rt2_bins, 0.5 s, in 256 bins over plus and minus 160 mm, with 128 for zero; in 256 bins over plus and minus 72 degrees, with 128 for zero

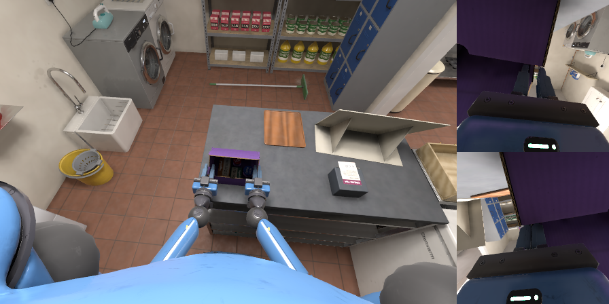R 506 -77 102, 98 0 -17, 0 100 0, 6. L 488 128 106, 98 0 -18, 0 100 0, 20. Base. Camera 100 7 837, 55 6 -84, 10 -99 0

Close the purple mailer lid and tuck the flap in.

0 128 128 128 128 128 128 254 91 156 154 152 133 141 200 128 128 128
